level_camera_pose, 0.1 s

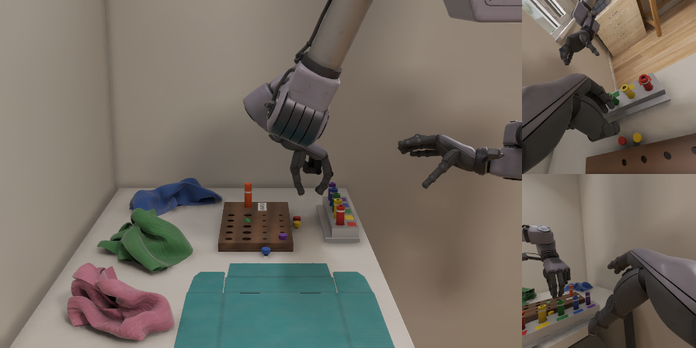R 360 401 1618, -89 44 -6, -36 -62 70, 96, tips 15 -12 123, 26 105 124, 5 106 125, -16 106 122, -40 102 103. L 112 442 1552, 1 100 2, -98 2 -22, 27, tips 15 -26 125, 22 -68 125, 5 -68 126, -11 -40 66, -27 -37 59. Base. Camera 533, 0 25 97, 100 0 0
R590600655411544494464438570096t500500500i500500500m500500500r500500500l500500500 L528611638501600502402502478027t500500500i500500500m500500500r500500500l500500500 B500500500

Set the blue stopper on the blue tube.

R590600654 L521612626501600501401501485028r500500499
